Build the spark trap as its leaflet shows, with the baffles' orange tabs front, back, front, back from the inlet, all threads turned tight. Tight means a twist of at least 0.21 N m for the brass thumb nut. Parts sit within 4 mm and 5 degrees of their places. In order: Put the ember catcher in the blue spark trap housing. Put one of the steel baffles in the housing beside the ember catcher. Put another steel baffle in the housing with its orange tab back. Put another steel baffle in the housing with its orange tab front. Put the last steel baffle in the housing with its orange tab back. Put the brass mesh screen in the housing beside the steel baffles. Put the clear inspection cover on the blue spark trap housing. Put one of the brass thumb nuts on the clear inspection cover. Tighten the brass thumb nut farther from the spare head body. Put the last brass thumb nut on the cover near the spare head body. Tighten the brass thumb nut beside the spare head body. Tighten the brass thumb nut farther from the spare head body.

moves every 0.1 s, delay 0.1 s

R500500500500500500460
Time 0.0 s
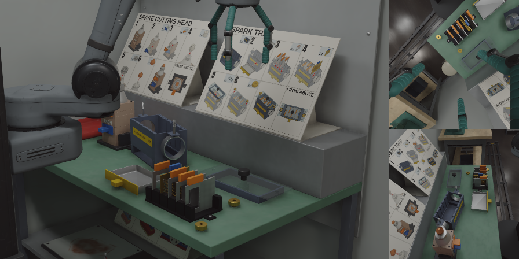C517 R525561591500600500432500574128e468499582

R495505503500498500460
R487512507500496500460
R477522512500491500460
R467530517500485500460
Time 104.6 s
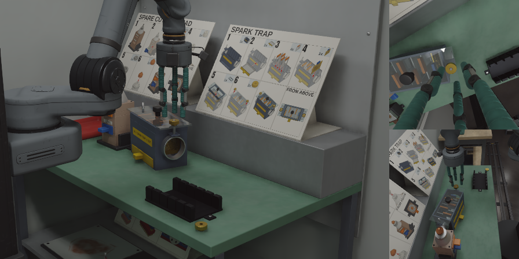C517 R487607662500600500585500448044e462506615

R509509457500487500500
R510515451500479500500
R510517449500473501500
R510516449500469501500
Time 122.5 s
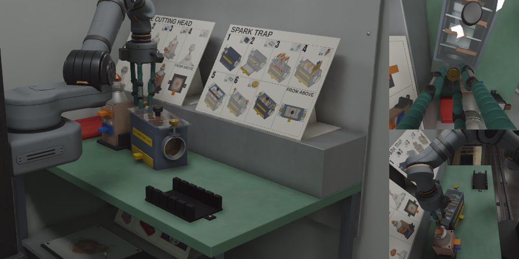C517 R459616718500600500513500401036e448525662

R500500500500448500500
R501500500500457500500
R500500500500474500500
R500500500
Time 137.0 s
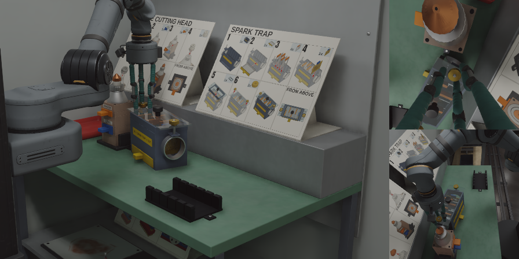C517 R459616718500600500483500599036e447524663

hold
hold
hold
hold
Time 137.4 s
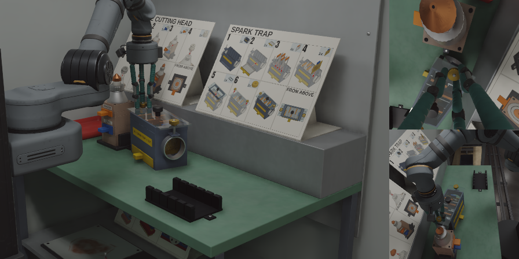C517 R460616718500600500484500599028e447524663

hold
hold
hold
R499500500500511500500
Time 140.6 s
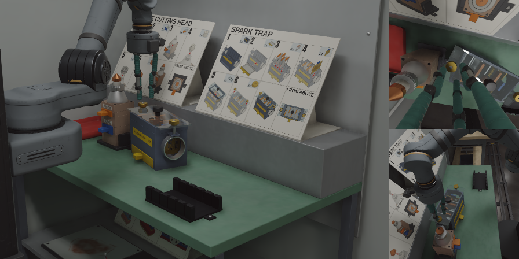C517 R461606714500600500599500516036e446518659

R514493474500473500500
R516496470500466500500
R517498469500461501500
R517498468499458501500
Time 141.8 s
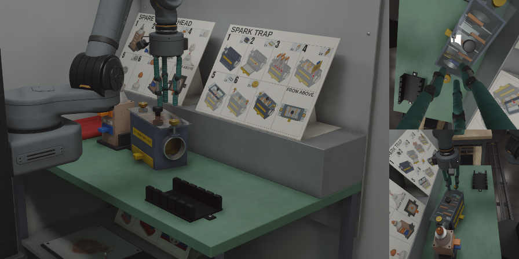C517 R483604673500600501469499595036e459506624

R512506479499489500500
R506508488
R502505495
R501502498500500500500
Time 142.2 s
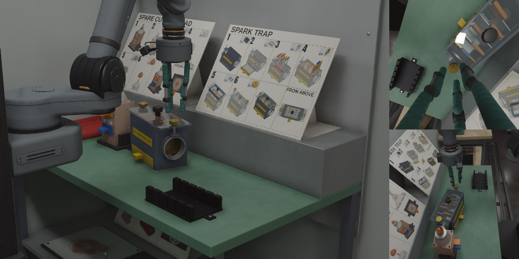C517 R486606666500600500460500591036e461505620

hold
hold
R500510500
R500520500
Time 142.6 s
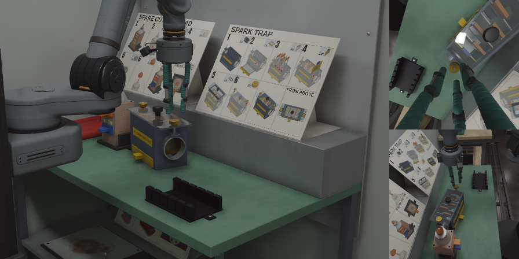C517 R487608666500600500459500591036e461506621

R501523500
R501520500
R500512499
R499503500500500500500
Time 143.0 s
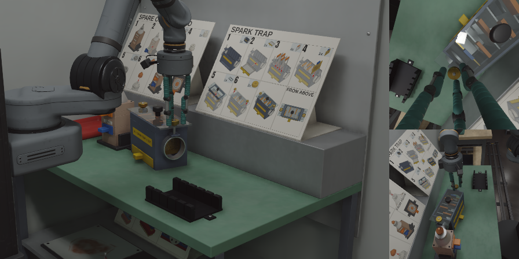C517 R487616666500600500459500591036e463508624

hold
hold
R501500500500500500464
hold
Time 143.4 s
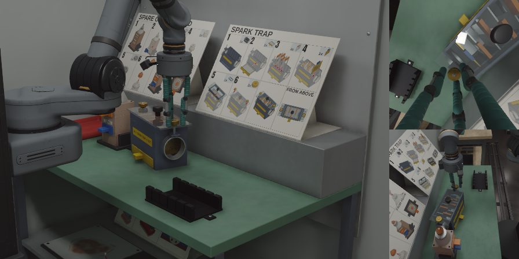C517 R487616666500600500459500591035e463508624

hold
hold
hold
hold
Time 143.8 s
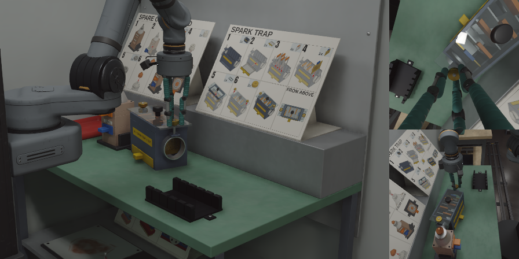C517 R487616666500600500459500591027e463508624

R500500500500504500500
R501500500500520500500
R501500500500538500500
R501500500500547500500
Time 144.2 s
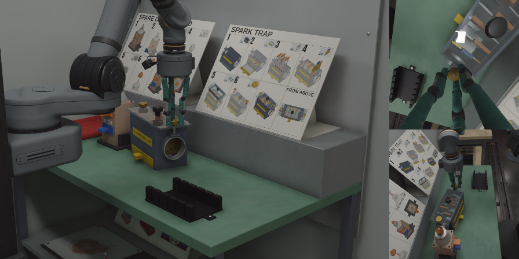C517 R486616666500600500487500599027e463508625

R501500500500549500500
R501500500499549499500
R501500500499547499500
R501500500499536500500
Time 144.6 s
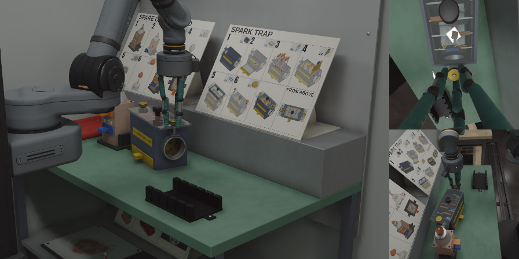C517 R486616666500600500557500582027e462507625

R501500500500524500500e501501499
R501500500500519500500
R501500500499518500500
R501500500499518500500
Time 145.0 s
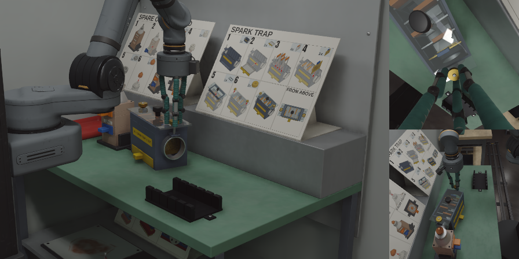C517 R486616666499600500580500561027e462507625

R501500500500518500500
R501500500500518500500
R501500500499517500500
R501500500499512500500
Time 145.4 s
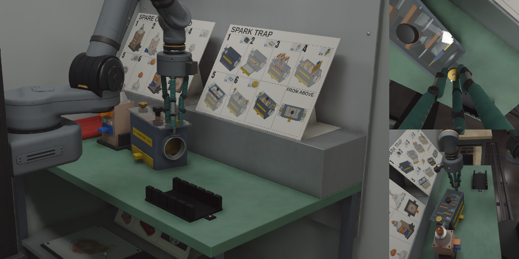C517 R486616666499600500592501539027e462507626

hold
R500500500500498500500
hold
hold
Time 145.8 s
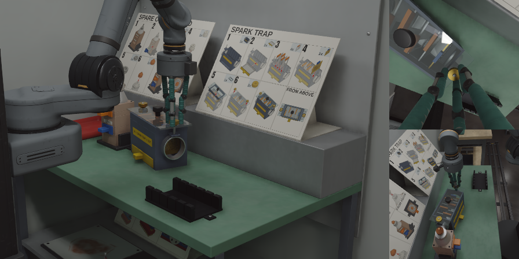C517 R486616666499600500593501536027e462507626

hold
hold
R501500500500499500523
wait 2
R500500500500499500500
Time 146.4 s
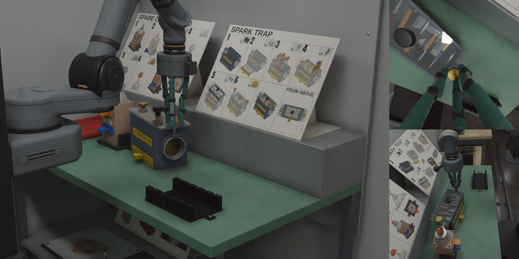C517 R487616666499600500593500537034e462507626

hold
hold
R500495500
R500485500
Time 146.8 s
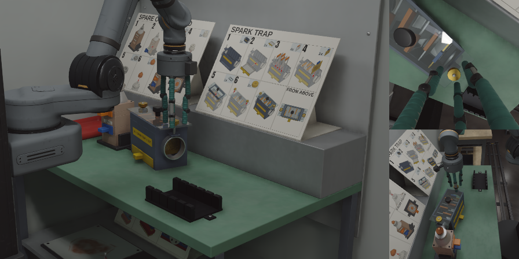C517 R486616666499600500593500538050e462507626

R499473500
R498463498
R495460495
R490463491
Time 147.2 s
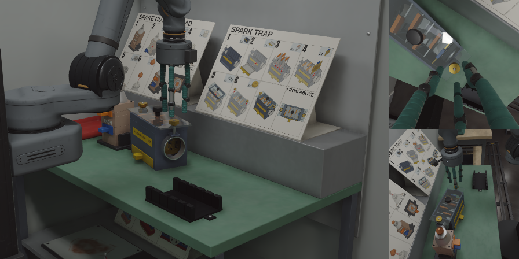C517 R486603666500600501593500538050e457503619

R484468485
R478473479499500500500
R476478477
R480484481
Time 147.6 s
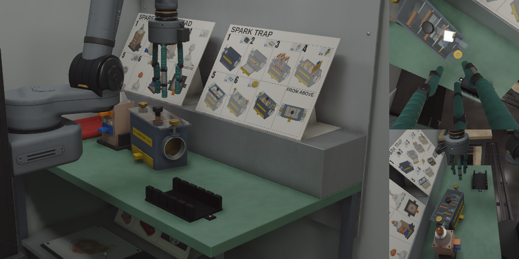C517 R479590659500600501593499538050e449498608

R486491487
hold
R499500499
hold
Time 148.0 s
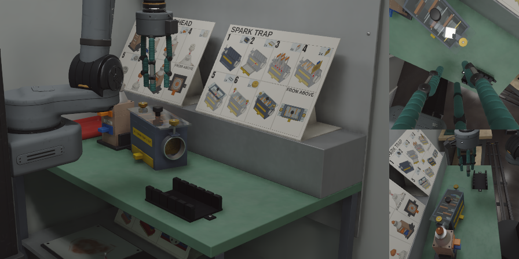C517 R474586654500600501593500538050e447497604

hold
hold
hold
hold
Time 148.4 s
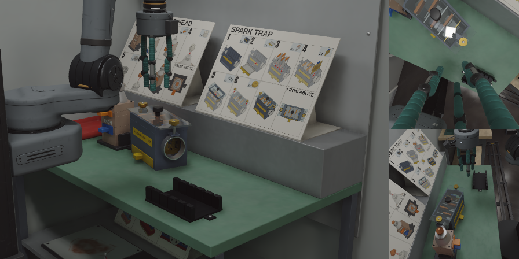C517 R474586654500600500593500538050e447497604

hold
hold
hold
hold
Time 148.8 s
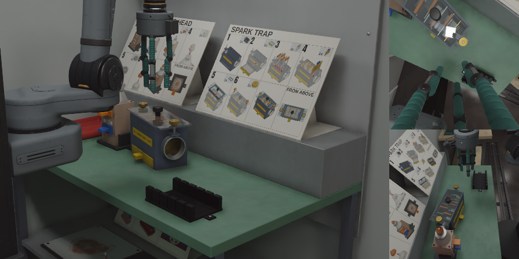C517 R474586654500600500593500538050e447497604

hold
hold
hold
hold
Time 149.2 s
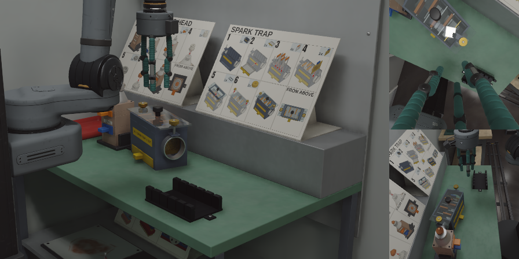C517 R474586654500600500593500538050e447497604

done
